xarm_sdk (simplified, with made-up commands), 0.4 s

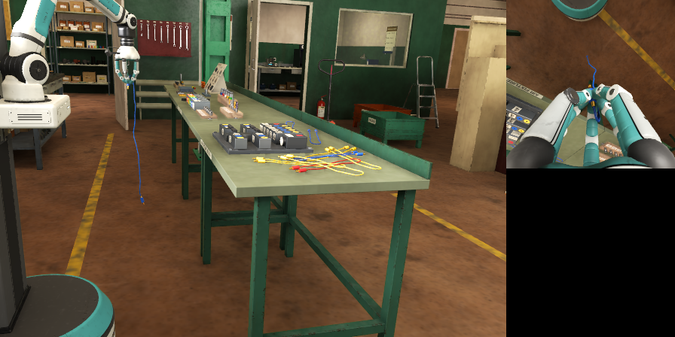R 387 414 1106, 0 0 -100, 30 95 0, 10, tips 0 -7 147, 11 -1 145, 6 15 150, -7 15 150, -11 -2 147. Base. Camera 419 -1627 1259, 26 93 -26, 97 -26 4
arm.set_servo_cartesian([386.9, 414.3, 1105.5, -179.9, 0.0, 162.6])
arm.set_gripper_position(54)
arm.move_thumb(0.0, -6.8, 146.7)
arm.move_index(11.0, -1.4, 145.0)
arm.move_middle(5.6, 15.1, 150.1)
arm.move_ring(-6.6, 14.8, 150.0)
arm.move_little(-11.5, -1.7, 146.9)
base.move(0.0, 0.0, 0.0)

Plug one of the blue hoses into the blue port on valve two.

arm.set_servo_cartesian([386.8, 413.9, 1144.5, -179.9, 0.0, 162.6])
arm.set_gripper_position(0)
arm.move_thumb(0.0, 11.6, 133.9)
arm.move_index(7.2, -2.6, 143.5)
arm.move_middle(-2.8, 0.6, 141.6)
arm.move_ring(3.1, 1.1, 141.6)
arm.move_little(-7.0, -3.4, 145.2)
